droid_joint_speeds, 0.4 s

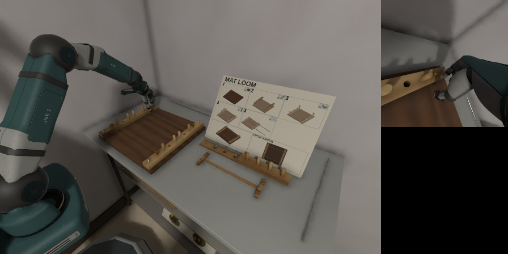R joints -30 37 88 17 -13, 630 336 59, 10 -10 -99, 76 65 0, 27, tips 15 18 124, 14 78 126, 6 44 74. Torso joints 486. Base. Camera 194 -486 526, 55 61 -57, 73 -69 -4

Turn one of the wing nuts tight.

[-0.06, 0.08, -0.14, 0.05, 0.00, 0.75, 0.000, 0.000, 0.000, 0.003, -0.003, -0.002, 0.000, 0.000, 0.000, 0.000, 0.000, 0.000, 0.000]
